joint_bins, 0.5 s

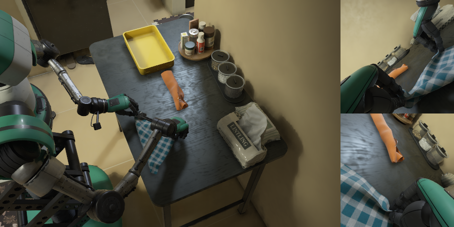R joints 42 31 -49 92 41 -58 5, 547 -75 16, 0 -1 -100, 80 60 0, 0, tips 15 39 125, 22 53 126, 4 47 126, -12 55 121, -28 50 110. L joints 31 46 -77 125 -35 -73 85, 424 80 41, 51 2 -86, -86 8 -51, 0, tips 14 -40 125, 22 -53 126, 4 -52 126, -13 -47 121, -28 -49 109. Torso joints 241. Base. Camera 278 -775 1127, 21 58 -79, 93 -37 -2

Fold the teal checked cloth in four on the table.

129 136 133 150 129 114 136 0 129 138 124 127 124 126 129 125 126 128 123 128 128 128 128 128 128 128 128 128 128 128 0 128 128 128 128 128 128 128 128 128 128 128 128 128 128 128 128 128 128 128
